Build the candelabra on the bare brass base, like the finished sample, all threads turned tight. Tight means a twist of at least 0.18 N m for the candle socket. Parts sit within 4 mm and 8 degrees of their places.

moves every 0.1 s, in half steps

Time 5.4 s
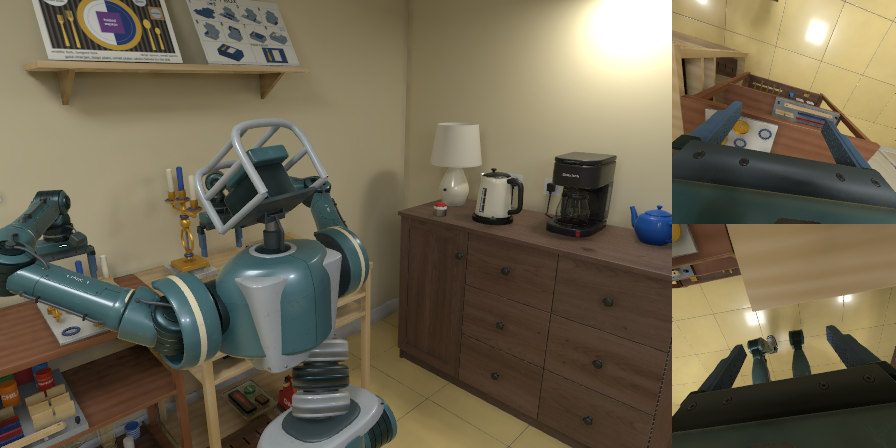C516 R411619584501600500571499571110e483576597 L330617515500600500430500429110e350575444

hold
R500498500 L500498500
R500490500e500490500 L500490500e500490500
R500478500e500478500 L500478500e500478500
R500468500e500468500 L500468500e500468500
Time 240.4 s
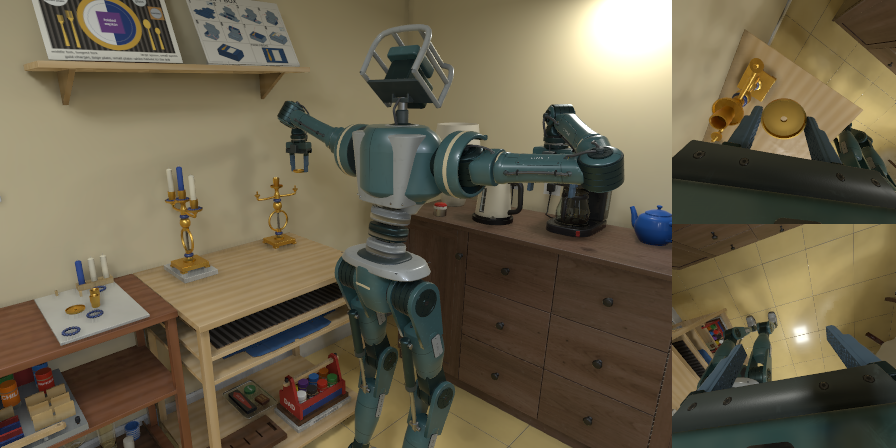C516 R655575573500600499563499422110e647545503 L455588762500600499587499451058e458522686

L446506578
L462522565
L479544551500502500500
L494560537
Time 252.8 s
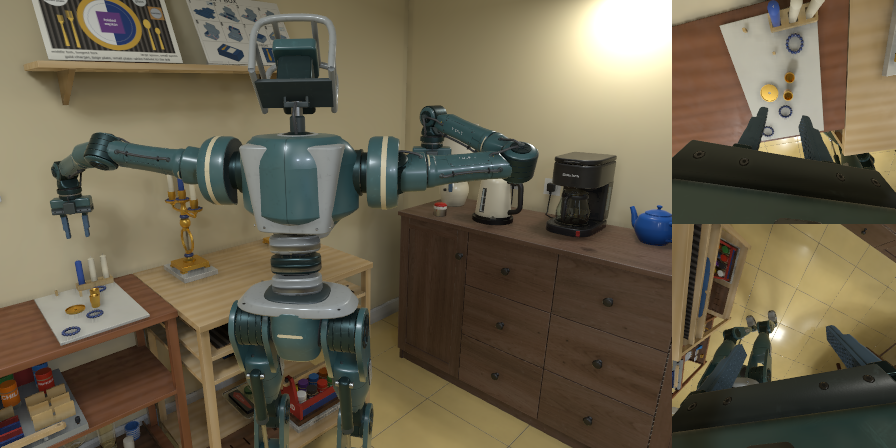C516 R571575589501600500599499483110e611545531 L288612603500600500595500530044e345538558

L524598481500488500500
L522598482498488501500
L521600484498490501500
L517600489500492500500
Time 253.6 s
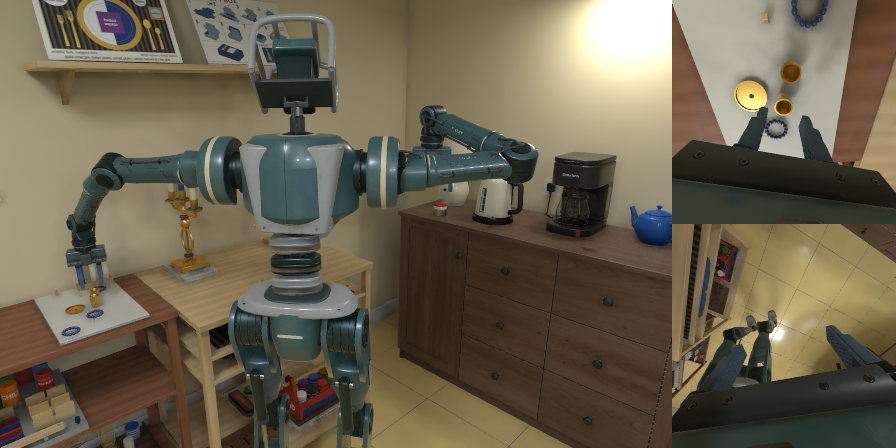C516 R571574589501600500599499483110e611545531 L295654598500600500591500542044e345553565

L499524498
L499508498
hold
hold
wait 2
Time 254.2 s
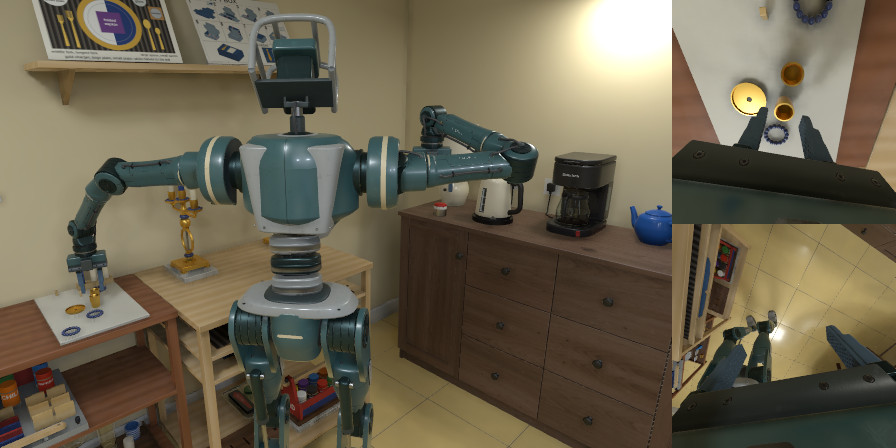C516 R571575589501600500599499483110e611545531 L295657597500600500591500542044e345556566

L501518502500498500500
L501536502
L502542499
L500532500
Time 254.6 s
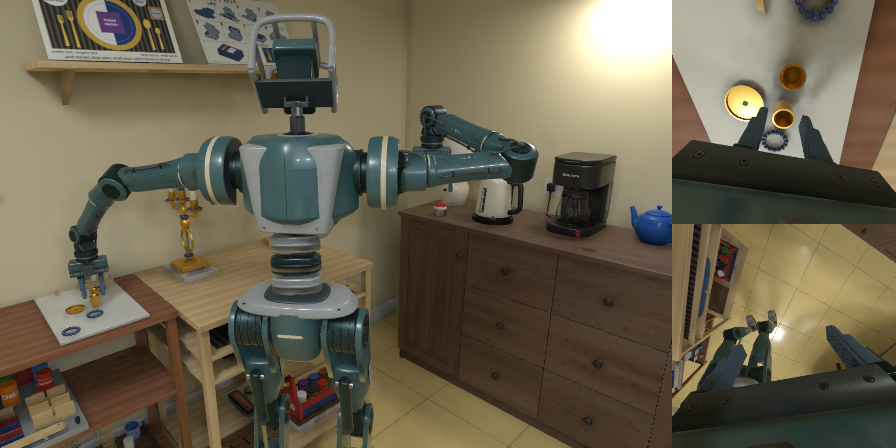C516 R571575589501600500599499483110e611545531 L295663598500600500590500543044e346561568

L500516500
hold
L500500500
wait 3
L501500502
hold
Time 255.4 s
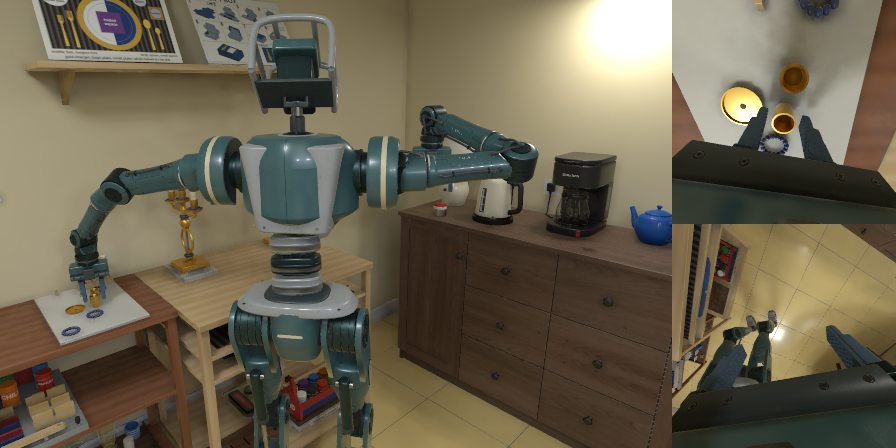C516 R571575589501600500599499483110e611545531 L295665598500600500590500543044e346563568

L501502502
hold
L500500500
hold
L500500500500500500473
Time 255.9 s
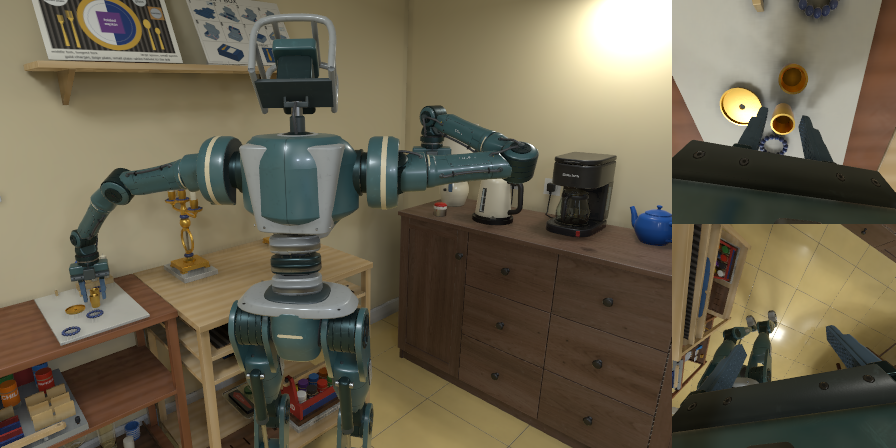C516 R571575589501600500599499483110e611545531 L295665598500600500590500543044e347564569

L500500500
hold
hold
hold
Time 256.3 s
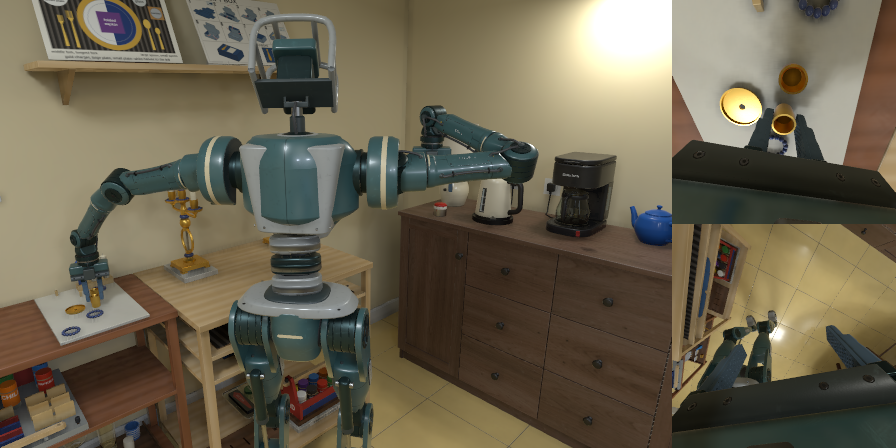C516 R571575589501600500599499483110e611545531 L295665598500600500590500543029e347564569

hold
L500490500
L501472502
L501446502
L500420500
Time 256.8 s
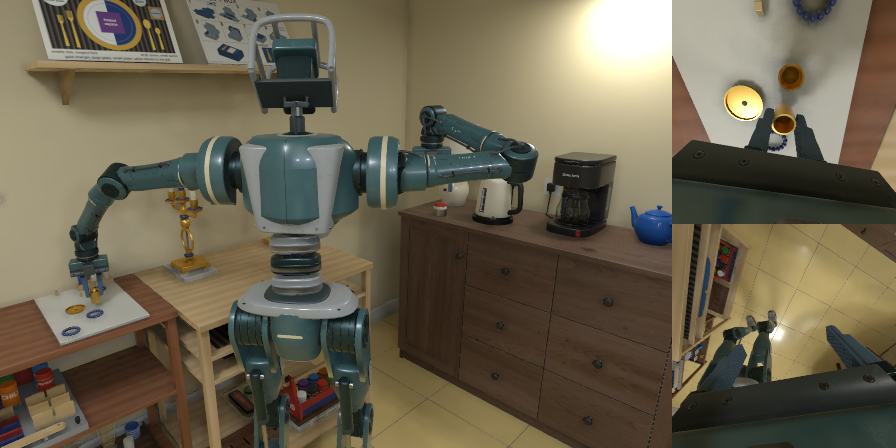C516 R571574589501600500599499483110e611545531 L295662598500600500590500543029e345558567

L500404500
L502396499500498500500
L508394498500496500500
L518394495499492498500e505424454
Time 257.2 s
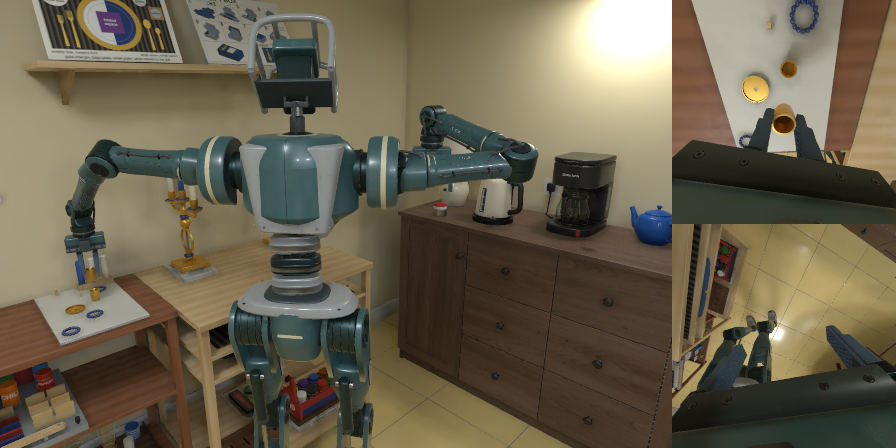C516 R571575589501600500599499483110e611545531 L296641598499600500590501544029e344541559

L529398494499486498500
L539404493500478500500
L551410489500474500500
L562414488501470497500
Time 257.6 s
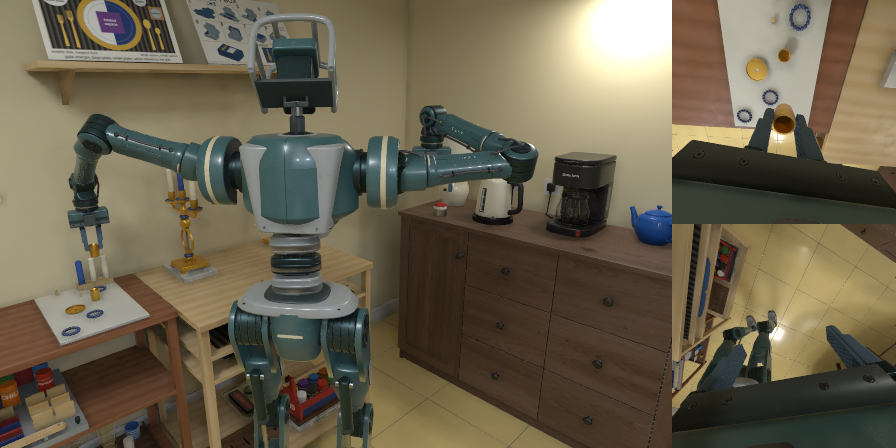C516 R571574589501600500599499483110e611545531 L303620596499600500584501554029e348523549

L568418487501466497500
L571422485499464498500
L572422487500464500500
L572422487500464500500
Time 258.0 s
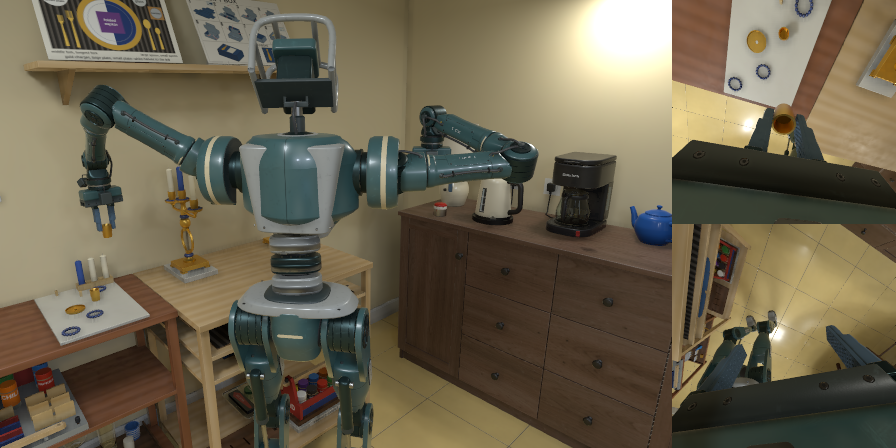C516 R571575589501600500599499483110e611545531 L319601593499600500566501575029e358506543

L570424486499464498500
L566428488501466497500e549454463
L554440492501472497500e532478454
L539456493501480497500e516496458
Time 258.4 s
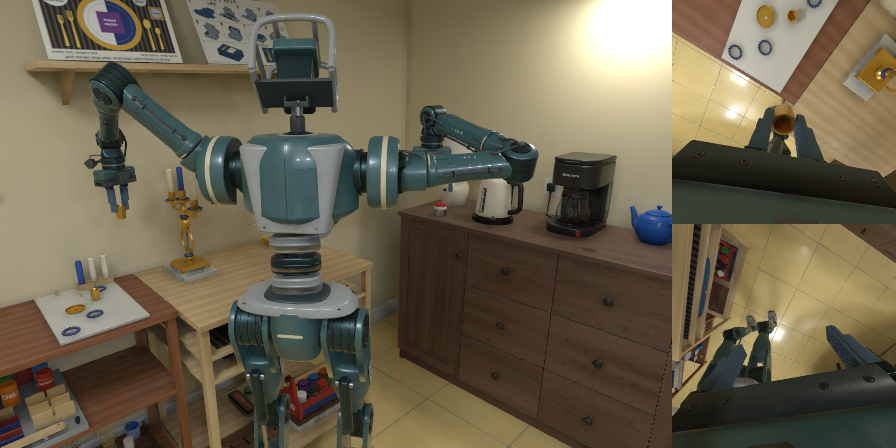C516 R572575589501600500599499483110e611545531 L333586591499600500546500589029e368495535

L522476495499488498500e506502472
L509490500500494500500e502502487
hold
hold
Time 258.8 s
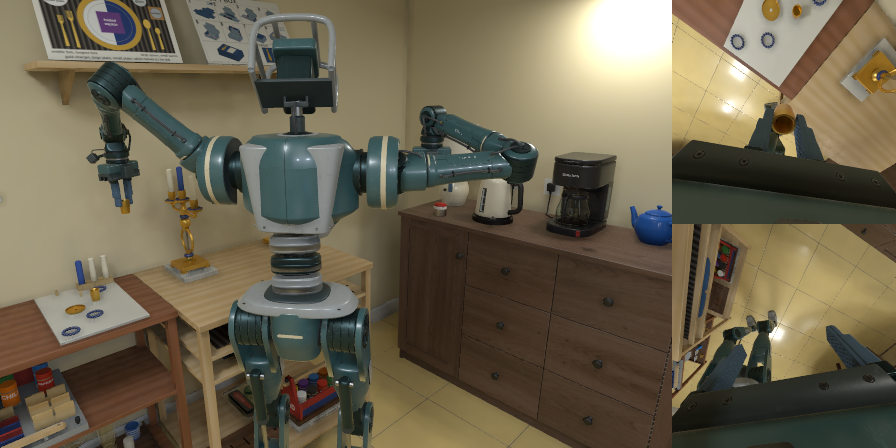C516 R571575589501600500599499483110e611545531 L336583590500600500541500591029e369496531

hold
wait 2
B504498497
B511495491
B520492484
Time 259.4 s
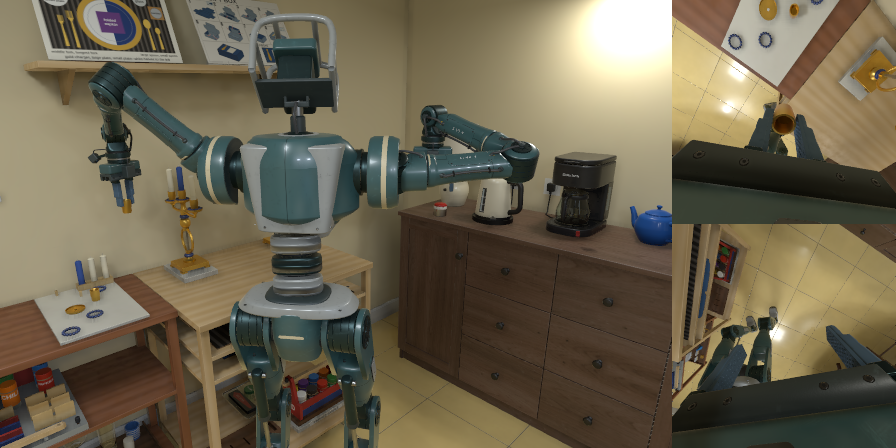C516 R573574589501600500598499482110e612545532 L337583593500600500542500591029e370496534

B528488477
B536484471
B543481466
B548479462
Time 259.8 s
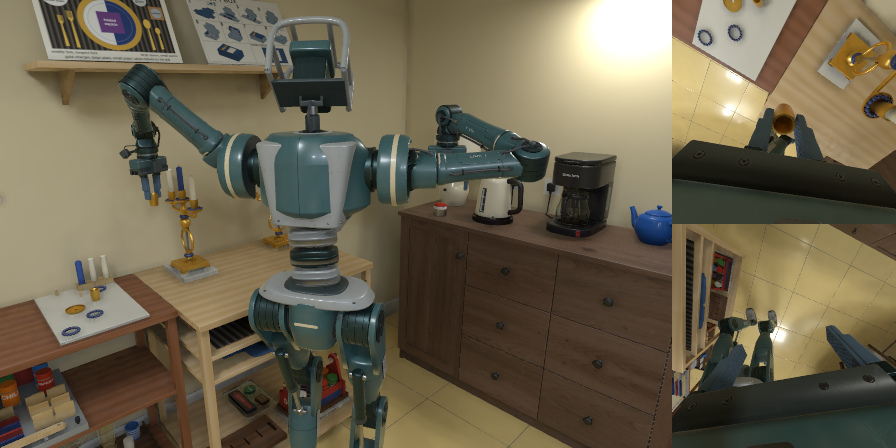C516 R586574594501600500597499474110e621545533 L352583617500600500549500587029e380496556

B553476457
B558474453
B561472450
B563471448
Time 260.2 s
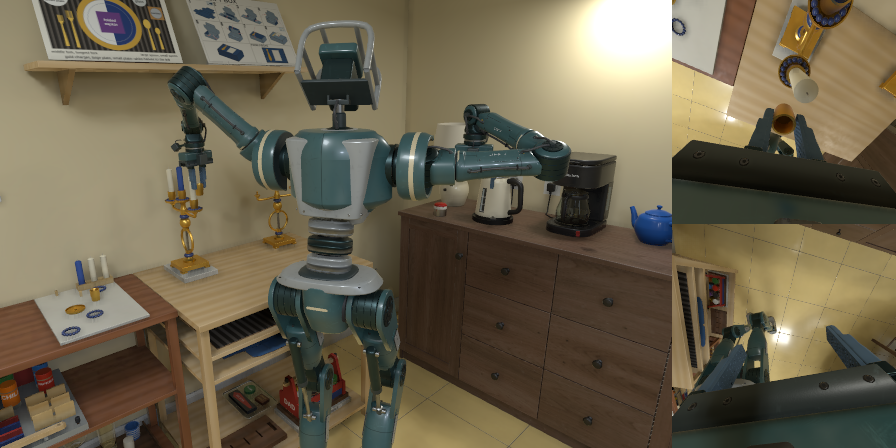C516 R606574600501600500593499463110e635545535 L376583650500600500559500581029e399496590

B564470447
B565470447
B564471448
B563472449
